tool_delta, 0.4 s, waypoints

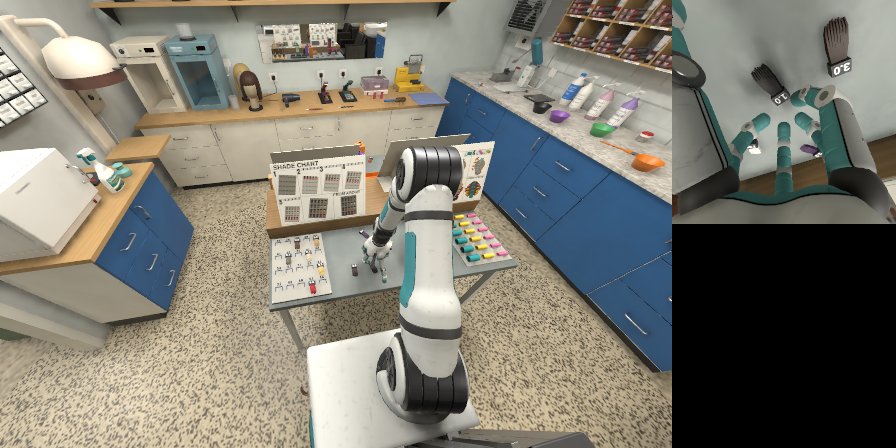R 166 860 561, -4 99 11, -30 -12 94, 93, tips 0 -119 127, 25 -8 146, 13 18 147, -13 18 147, -25 -8 147. Base. Head -11 48. Camera 906, 0 75 67, 100 0 0

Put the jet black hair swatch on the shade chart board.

R500499504500500500501t500500500i500500500m500500500r500500500l500501499 B500500500
